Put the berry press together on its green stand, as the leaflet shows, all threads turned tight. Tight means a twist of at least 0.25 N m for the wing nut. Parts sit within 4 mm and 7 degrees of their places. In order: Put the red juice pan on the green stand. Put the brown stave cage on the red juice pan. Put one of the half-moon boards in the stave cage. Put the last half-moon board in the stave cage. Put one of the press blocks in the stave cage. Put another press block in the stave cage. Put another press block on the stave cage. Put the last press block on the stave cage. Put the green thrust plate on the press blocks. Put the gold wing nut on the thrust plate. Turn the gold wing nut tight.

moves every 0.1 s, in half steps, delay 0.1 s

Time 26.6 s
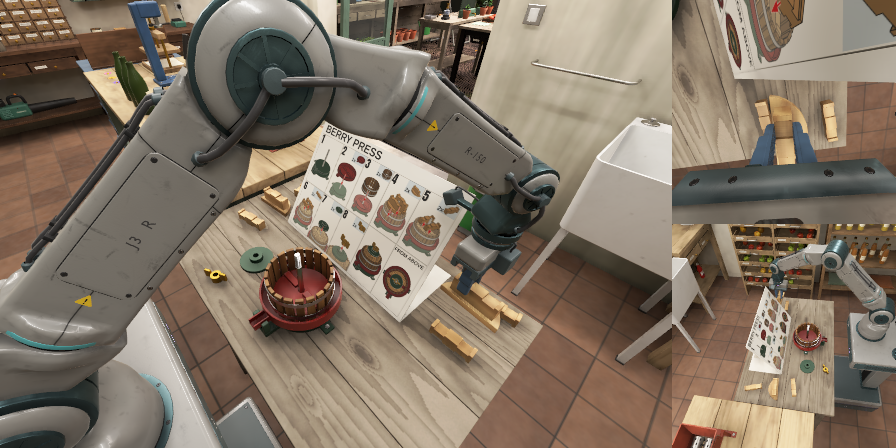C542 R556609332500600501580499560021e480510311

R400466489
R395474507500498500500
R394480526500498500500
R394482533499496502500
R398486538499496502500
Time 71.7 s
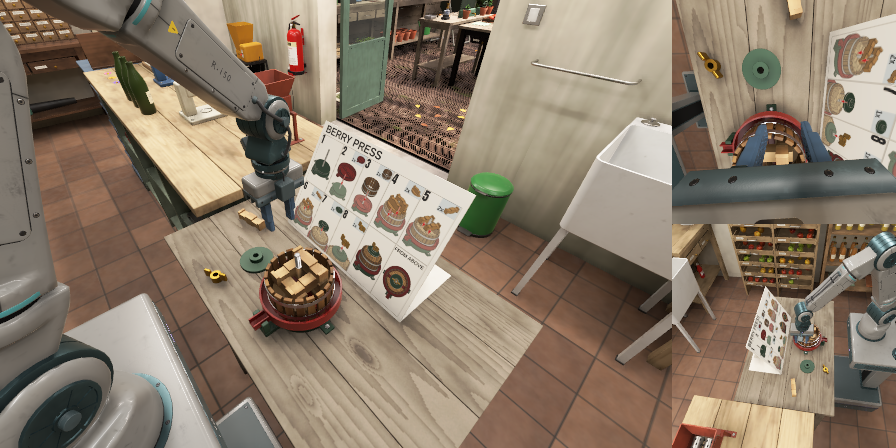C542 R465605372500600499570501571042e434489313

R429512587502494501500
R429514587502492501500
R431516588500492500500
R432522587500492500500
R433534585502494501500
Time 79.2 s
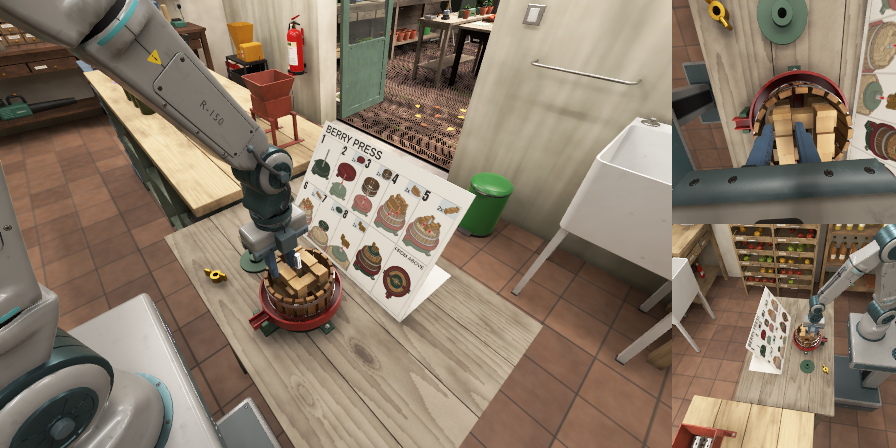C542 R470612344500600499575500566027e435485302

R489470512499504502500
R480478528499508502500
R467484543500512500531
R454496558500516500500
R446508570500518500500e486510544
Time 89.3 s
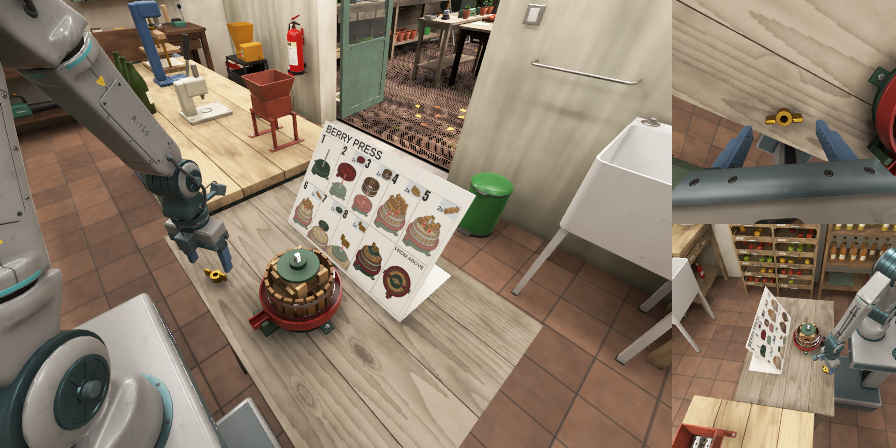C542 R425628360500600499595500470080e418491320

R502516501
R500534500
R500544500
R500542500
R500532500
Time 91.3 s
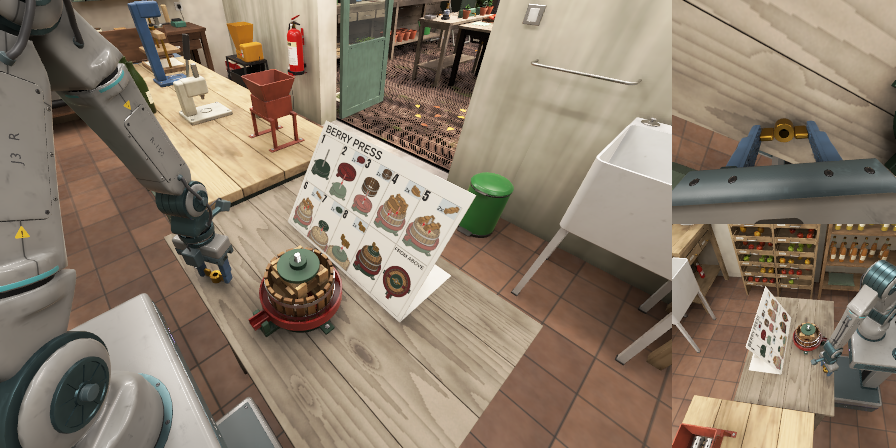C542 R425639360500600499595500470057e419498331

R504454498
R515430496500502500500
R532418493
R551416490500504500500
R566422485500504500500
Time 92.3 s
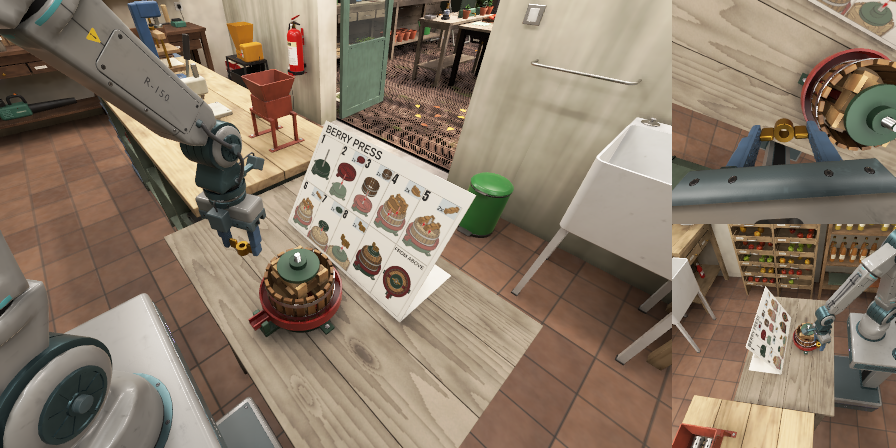C542 R449608354499600500594501465057e426484300

R591452471500504497500
R592458469498506499500
R588464472500506500500
R564480479
R535496488
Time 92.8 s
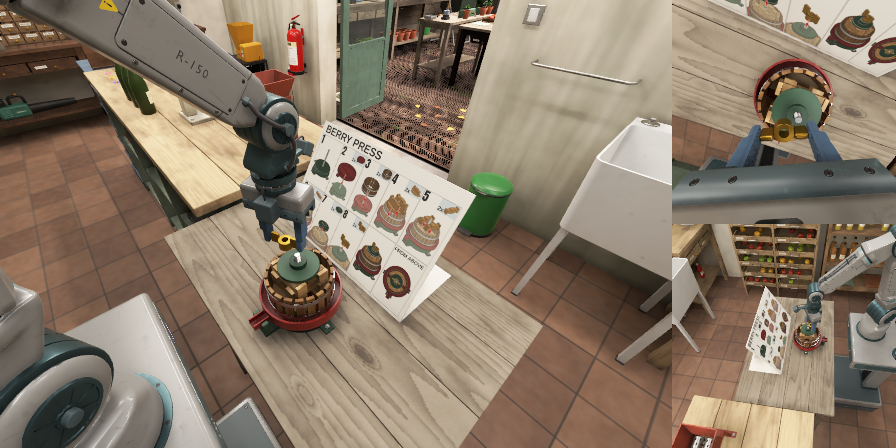C542 R475596346500600500592500461057e429482293

R515506496
R507508500
R503508500
R500506500
R500504500
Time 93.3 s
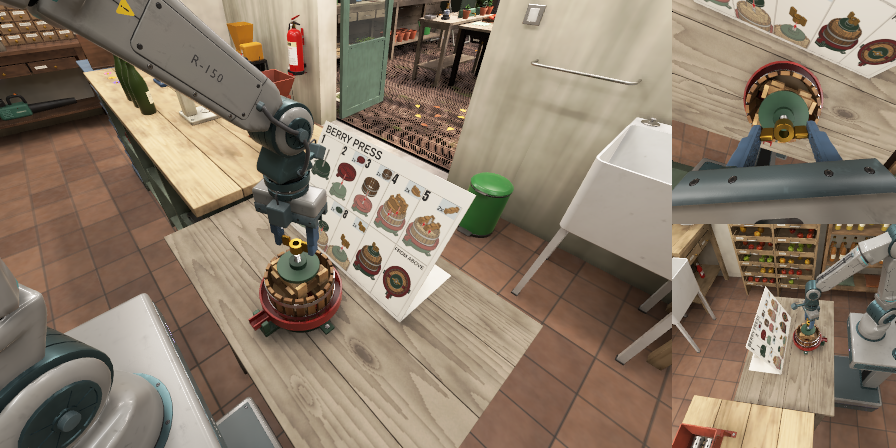C542 R478597345500600500592500461057e431483295

hold
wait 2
R498502499
R498506499497502500500
R500512500
R502516501500500500500
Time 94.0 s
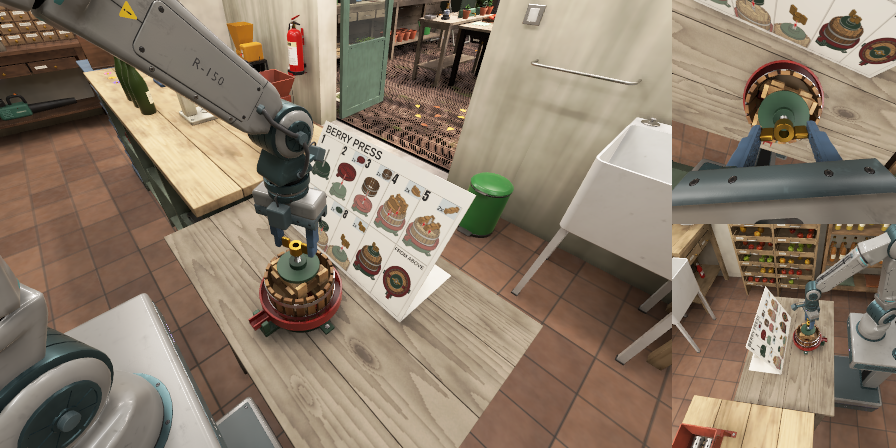C542 R478598345500600499592500460057e431483296

R500518500
R498516499
R500512500
hold
hold
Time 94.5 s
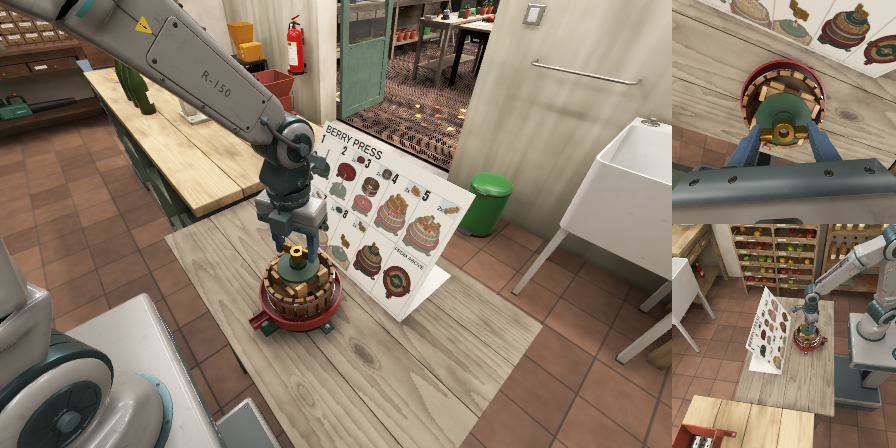C542 R478602345500600499592500460057e432484299

R500502500500546500500
R500502500500594500500e488502511
R500502500500614500500
R500502500500614500500
R500502500500616500500
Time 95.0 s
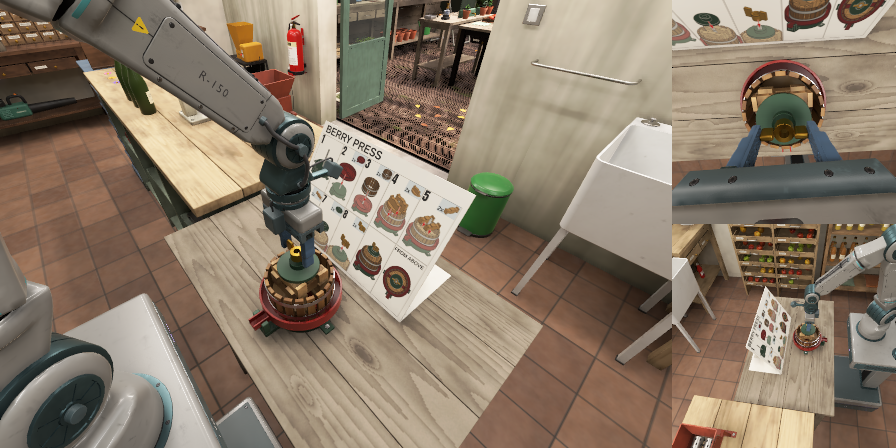C542 R478602345500600499559500420057e431484300

R500502500500616500500
R500502500501616498500
R500502500501608498513
R500502500500570500500
R500500500500528500500
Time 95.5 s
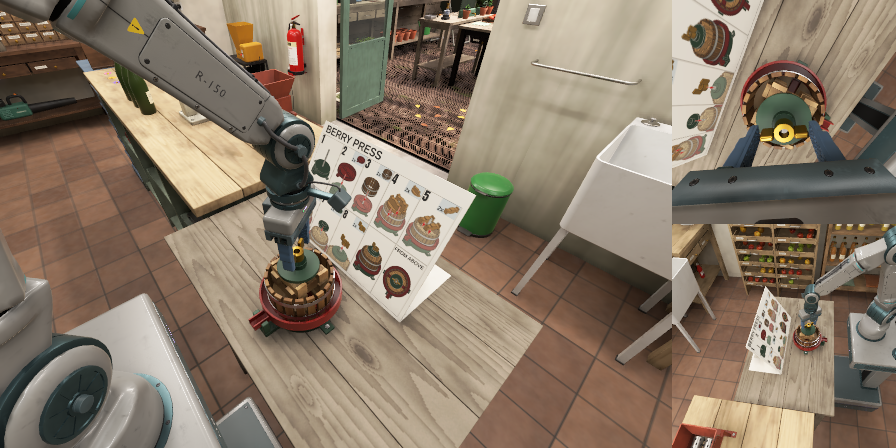C542 R478602345500600499462499407070e429484302

hold
hold
R500500500
hold
hold
R494494501500486500500
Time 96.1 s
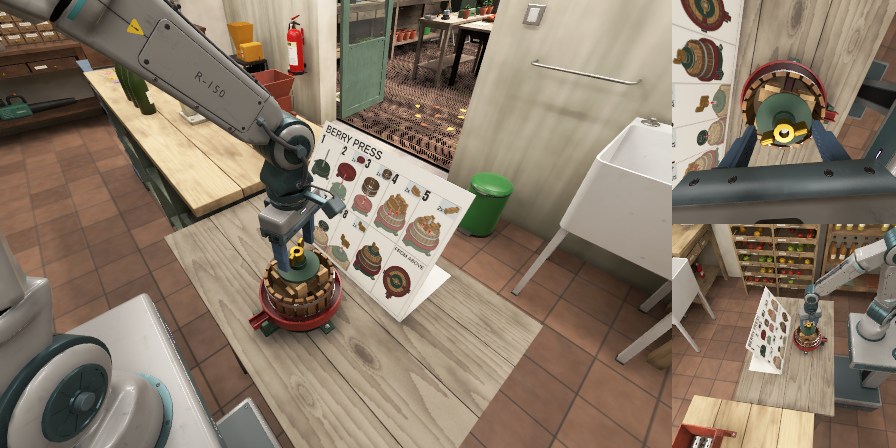C542 R478602345500600499451499413070e428484303

R488488504500474500500
R482484505500470500500
R482486502500470500500
R481488492502480501500
R485492480
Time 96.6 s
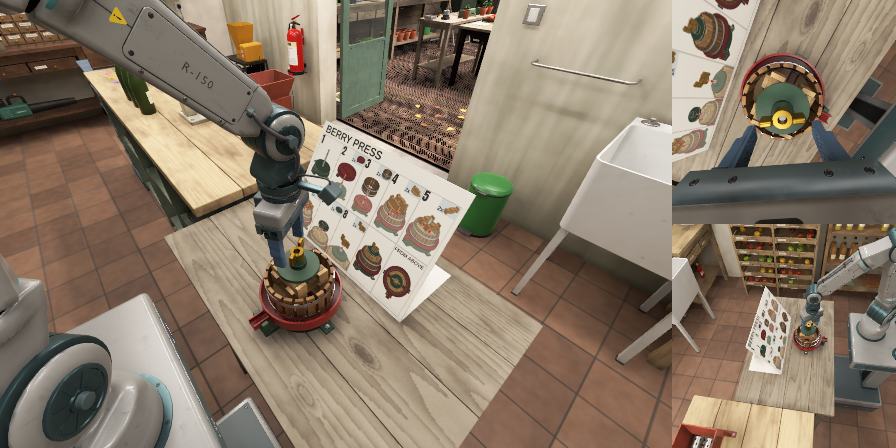C542 R475600345500600499470499405070e427483299

R509496477500492500500
R538500480500488500500
R548502480499484502500
R544500472500484500500
R531500463498484499500
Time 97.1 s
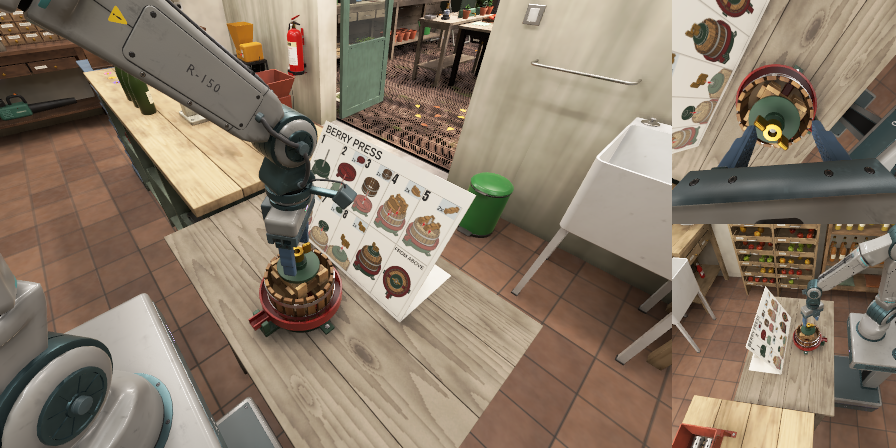C542 R480599340499600500482499402070e429483296

R517500458498484499500
R501502460500484500500
R486502461500484500500
R473500469500484500500
R465500483500484500500
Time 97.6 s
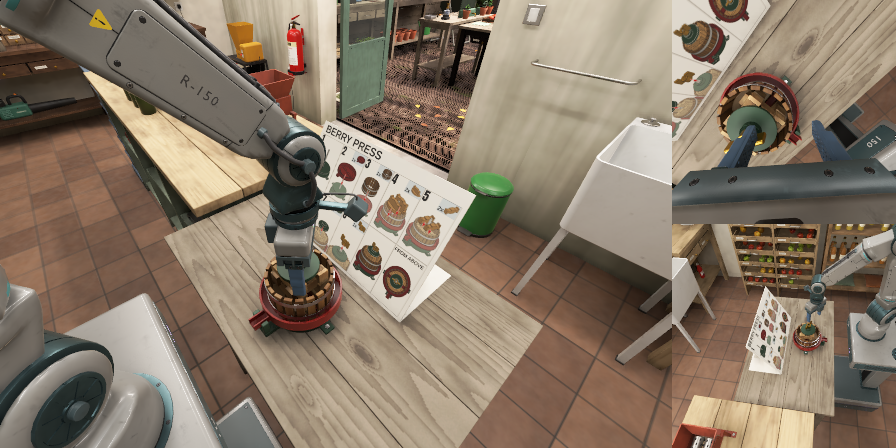C542 R481599330499600500497500400070e429482291

R463500501498484499500
R465500515497484500500
R474500530499482502500
R484500540502482501500
R499500543500482500500
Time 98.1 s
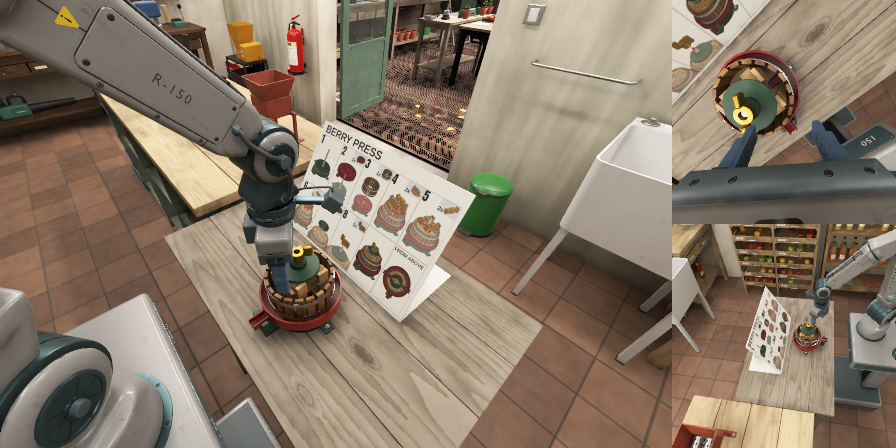C542 R473599333499600499512499401069e427481286

R515500542500484500500
R531500536500484500500
R542500527502484501500
R548500512503484500500
R549502496501484498500
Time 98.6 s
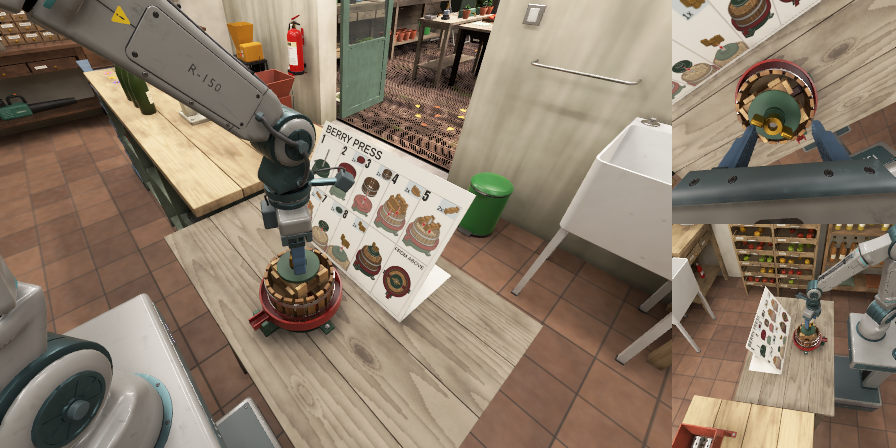C542 R479599341499600499527500404070e429483296

R544502479500484500500e510504514
R533500470500484500500
R518500464500484500500
R505500457498484499500
R490500461498484499500
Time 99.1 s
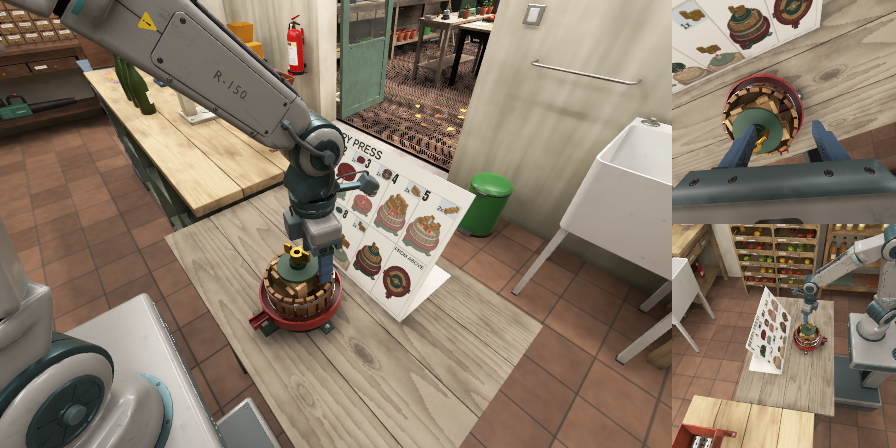C542 R488599336499600500540500408070e432484298

R477500470500484500500
R467500484500484500500
R462500495500484500500
R462500512500482500500
R469500527500482500500
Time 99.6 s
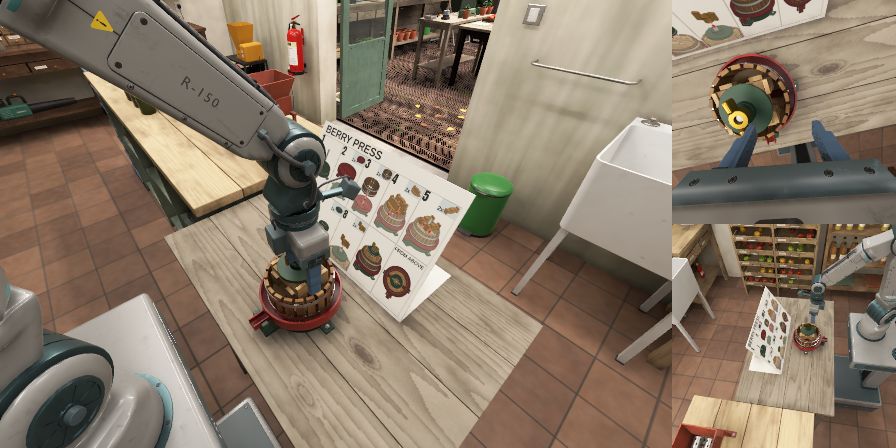C542 R481599330500600500554500416070e430482290

R481502541499482502500
R492500546499484502500
R508500547500484500500
R525500542500484500500
R539500532500484500500
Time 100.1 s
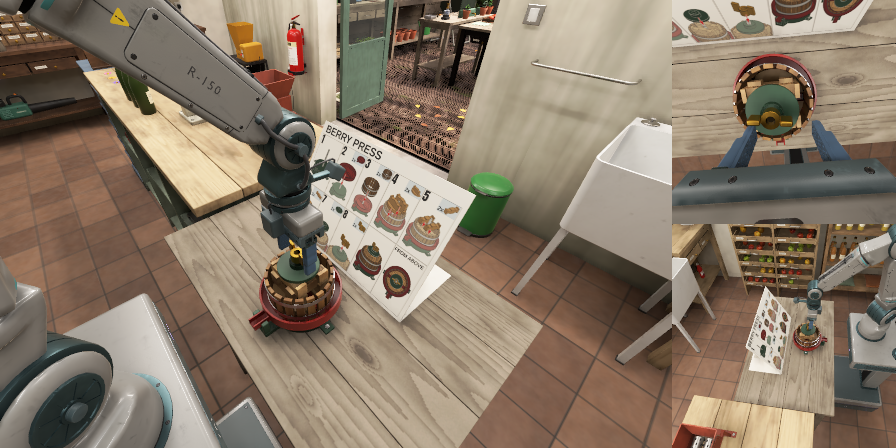C542 R478599340499600499566500425070e430483295

R545500519503484500500
R548500502503484500500
R544500487500484500500
R534502475500484500500
R524502466501484498500
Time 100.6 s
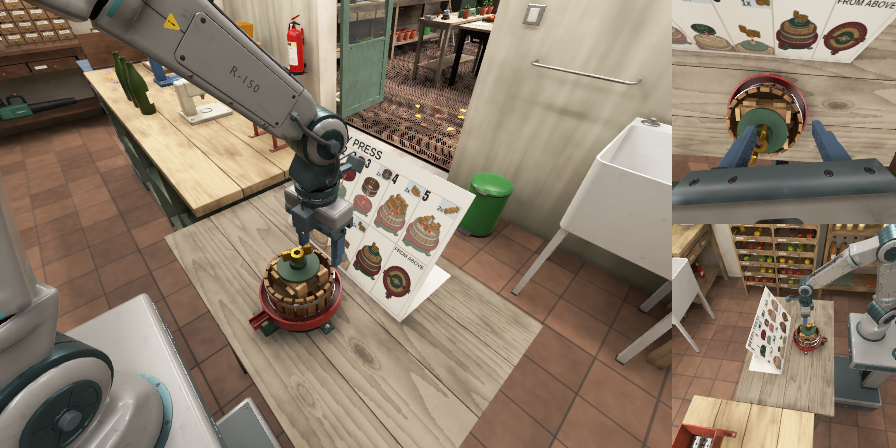C542 R490600343499600499577500437070e435485302

R509500460501484498500
R493500461498484499500
R479500471498484499500
R468500480500484500500
R462500495499482502500
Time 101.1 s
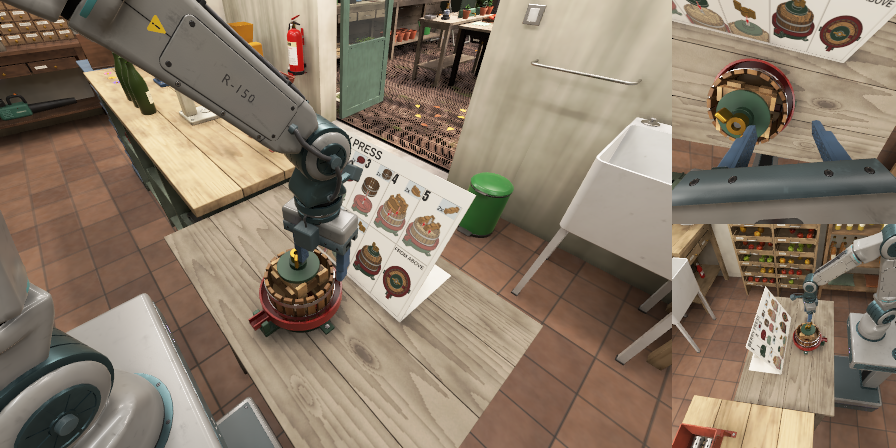C542 R489600334500600500586500449070e434484297

R459500510499482502500
R466500528500482500500
R472500537500484500500
R487500547500484500500
R502502550499482502500
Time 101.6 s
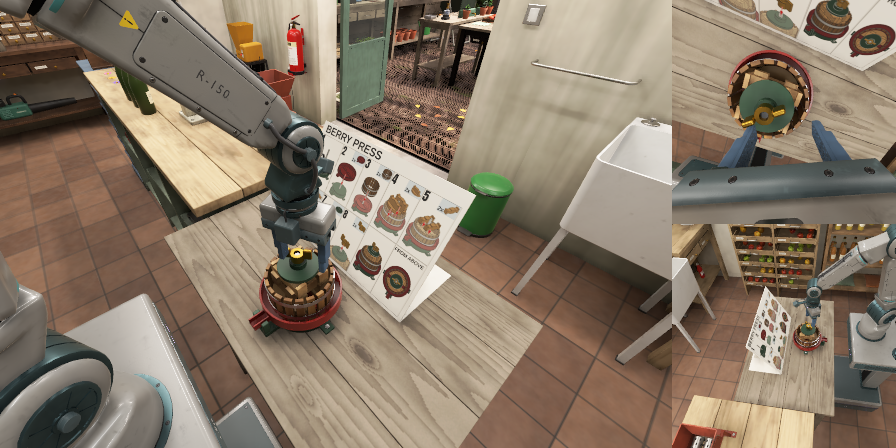C542 R481600339500600499593500462070e432483295

R518500547500482500500
R530500538502484501500
R540500523502486501500
R546500508500486500500
R542500493501484498500
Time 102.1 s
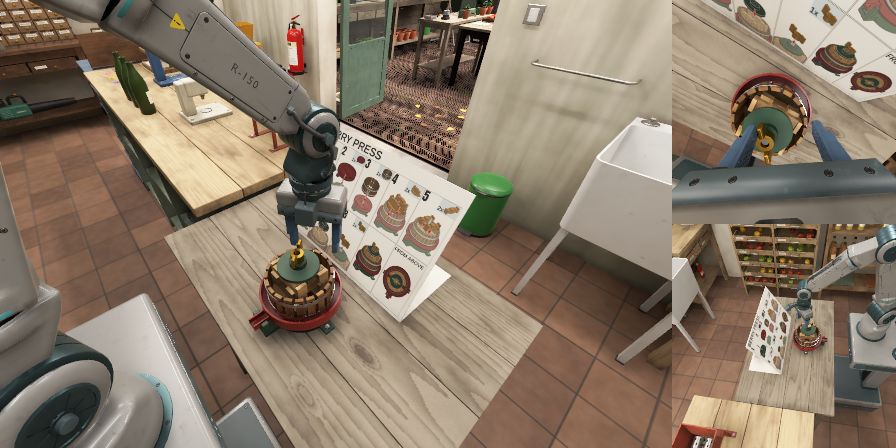C542 R487600349499600499597501477070e435486303

R537500479501484498500
R525500468501484498500
R512500462500484500500
R494500464500482500500
R480502466498482499500
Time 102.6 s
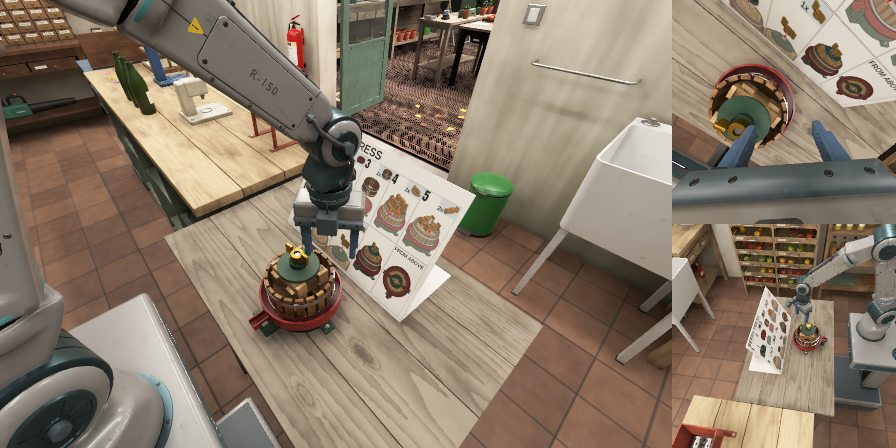C542 R494600343499600500600501490070e439486303

R469500478498484499500
R460500491500484500500
R459500510500482500500
R459500520499484502500
R459502513499490502500
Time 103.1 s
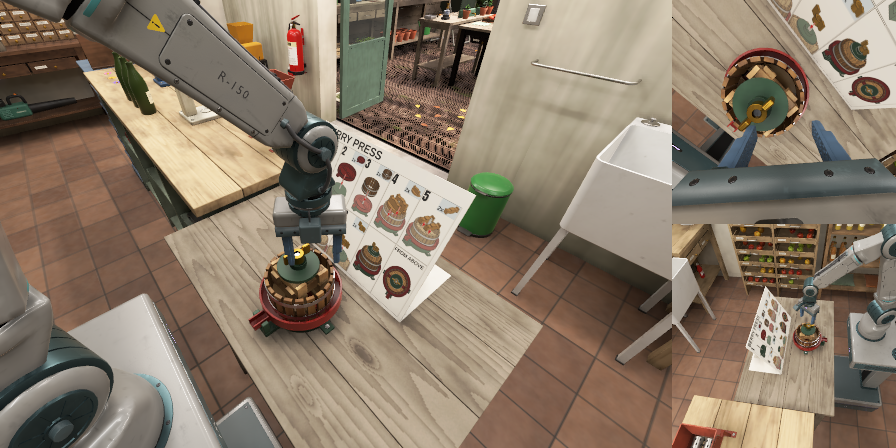C542 R485600340500600500600500507070e435484297

R461504504
R470506508
R483510520
R493516520
R499514512
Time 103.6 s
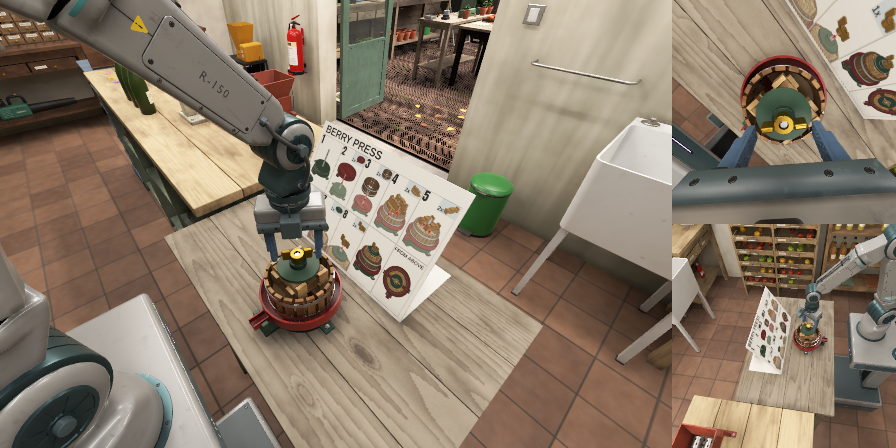C542 R478602344500600499599500510070e433483297

R500508503
hold
hold
hold
R500500500500500500477
hold
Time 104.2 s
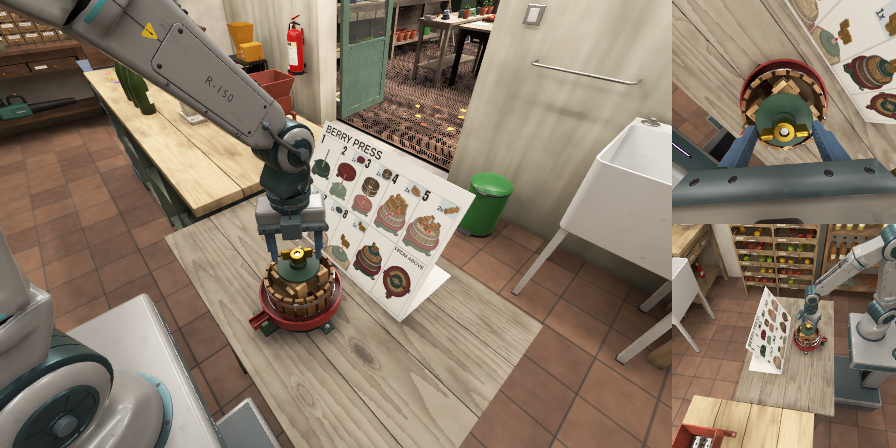C542 R478604344500600499599500510070e433484299

hold
hold
R500500500500518500500e493500507
R500500500500554500500
R500500500500578500500
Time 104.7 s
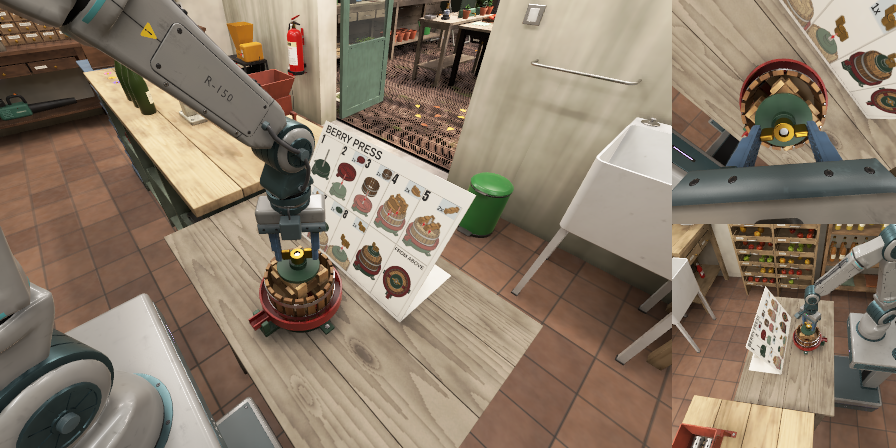C542 R478604344500600499600500500057e433484299

R500500500500586500500
R500500500500588500500
R500500500500588500500
R500500500500568500500
R500500500500536500500
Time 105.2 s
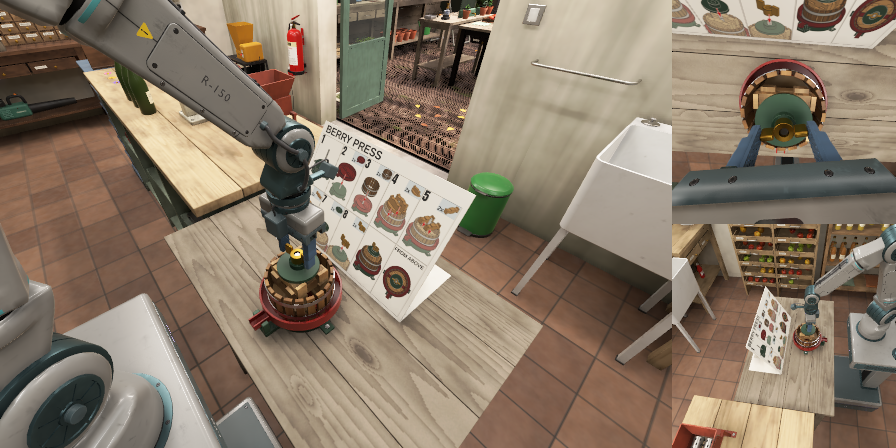C542 R478604344500600499572500430057e431484301

hold
hold
R500500500500522500500
R500500500500540500500
R500500500500534500500
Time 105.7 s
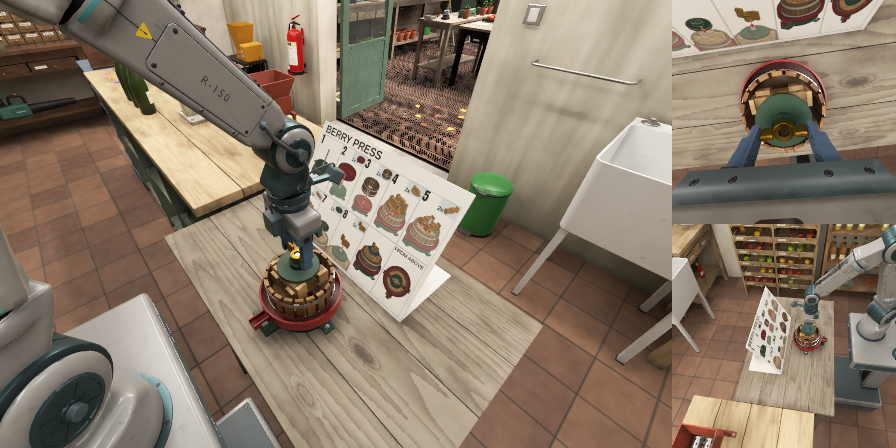C542 R478604344500600499558500419057e431484301

hold
hold
hold
R500500500500502500518
hold
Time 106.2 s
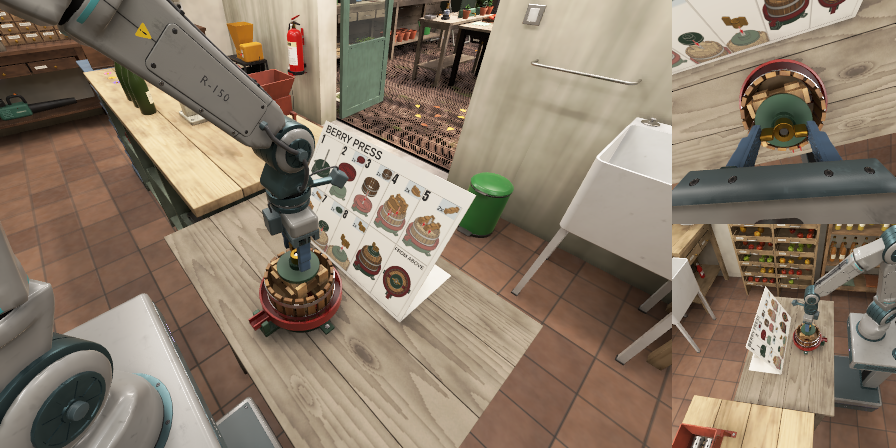C542 R478604344500600499550500414057e431484302

hold
hold
R500488500
R500470500
R500448497
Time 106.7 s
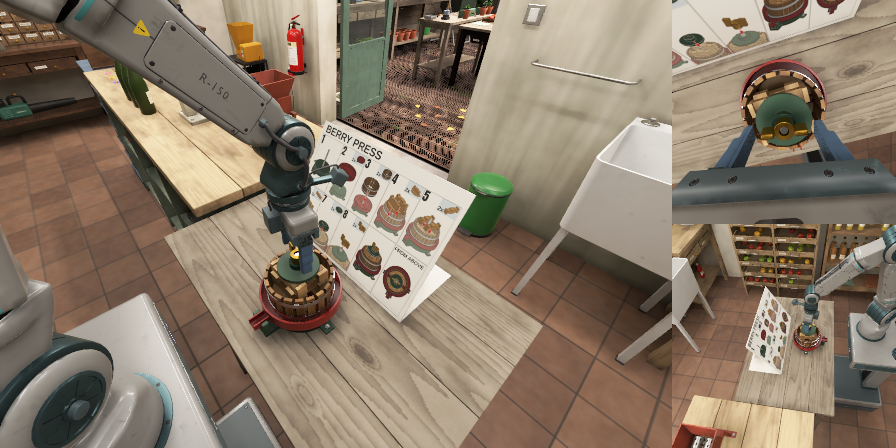C542 R478603345500600499550499413075e430484301

R498428496
R489422488
R478430472
R468446458
R460460450
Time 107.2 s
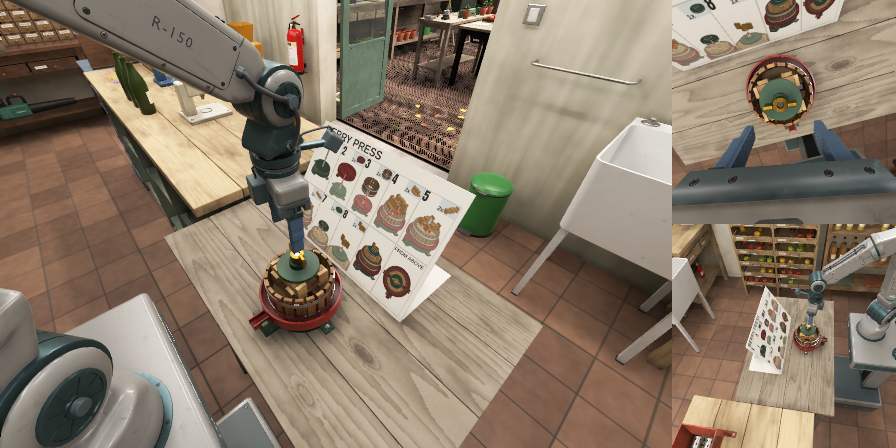C542 R474584341500600499550500413075e427481285

R460474452
R468482463
R482490477
R492496490
hold
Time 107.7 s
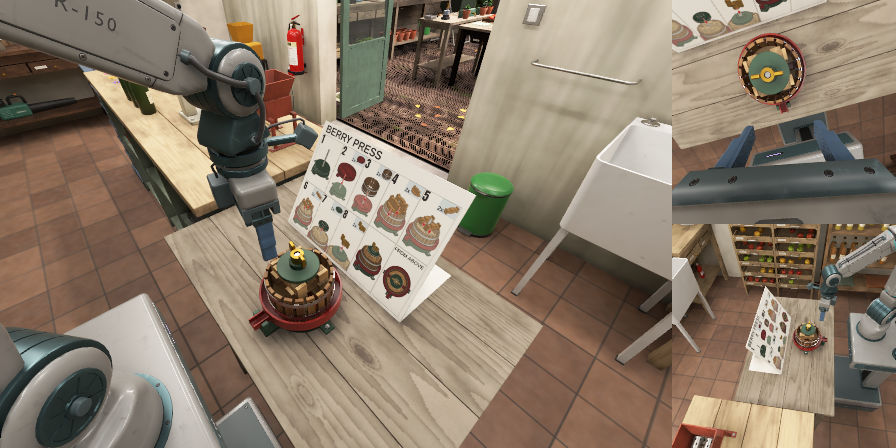C542 R467579331500600499550500413075e423481266

hold
hold
hold
hold
hold
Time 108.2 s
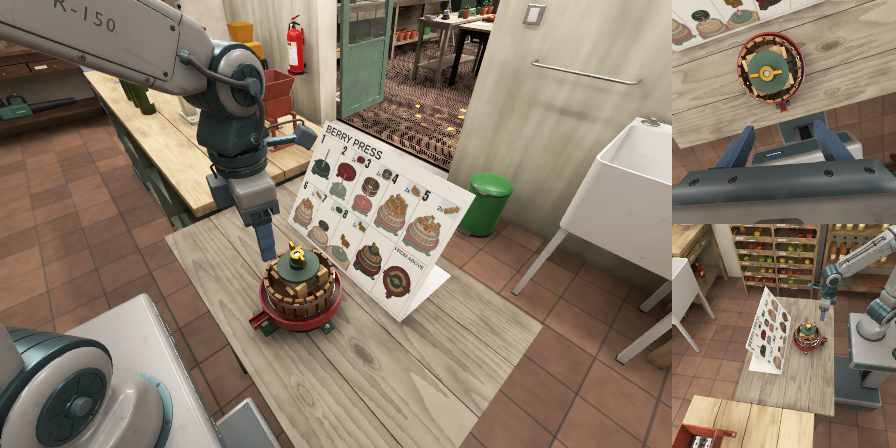C542 R467579331500600499550500413075e423481266

hold
hold
hold
hold
hold
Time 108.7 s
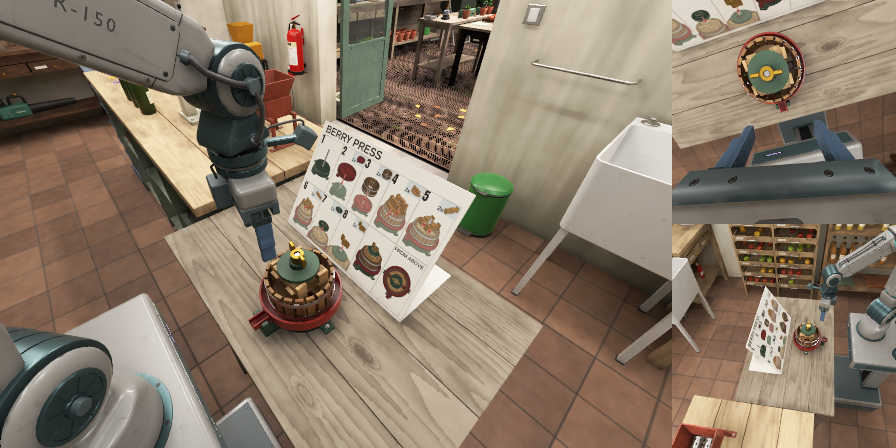C542 R467579331500600499550500413075e423481266

done
